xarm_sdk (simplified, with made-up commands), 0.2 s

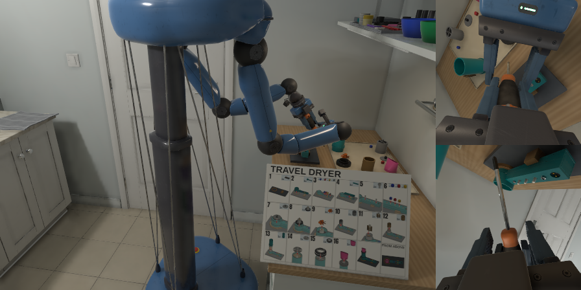R 555 -224 989, 47 81 -34, -81 25 -53, 56. L 543 -209 1014, 42 -37 -83, -82 25 -52, 31. Base. Camera -721 -939 1547, 61 67 -42, 74 -67 0
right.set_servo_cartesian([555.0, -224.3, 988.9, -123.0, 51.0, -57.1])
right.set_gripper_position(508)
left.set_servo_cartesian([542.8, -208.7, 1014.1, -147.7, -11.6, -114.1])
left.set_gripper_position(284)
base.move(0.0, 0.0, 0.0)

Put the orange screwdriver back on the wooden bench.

right.set_servo_cartesian([555.0, -224.2, 988.5, -123.1, 51.0, -57.1])
right.set_gripper_position(147)
left.set_servo_cartesian([542.7, -208.7, 1014.3, -147.6, -11.6, -114.1])
left.set_gripper_position(4)
base.move(0.1, 0.0, 0.0)
